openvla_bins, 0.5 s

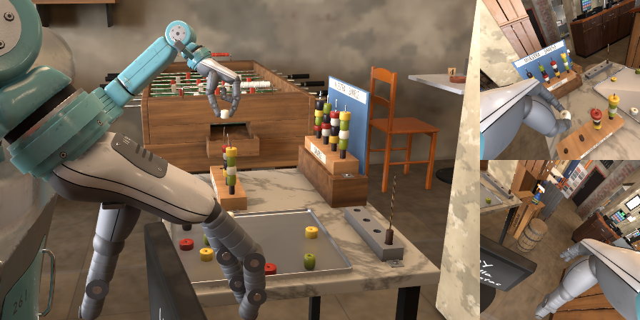R -54 107 371, 1 95 31, 100 -4 9, 96, tips 15 -12 123, 21 106 124, 4 106 125. L -35 -118 1185, 3 100 -7, -100 3 -6, 7, tips 15 -30 124, 16 -59 125, 7 -45 63. Base. Camera 447, -1 -95 -31

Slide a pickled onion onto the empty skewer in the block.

128 128 128 128 128 128 255 128 128 128 128 128 128 128 128 128 127 139 122 128 127 128 0 128 128 128 128 128 128 128 128 128 128 128 128
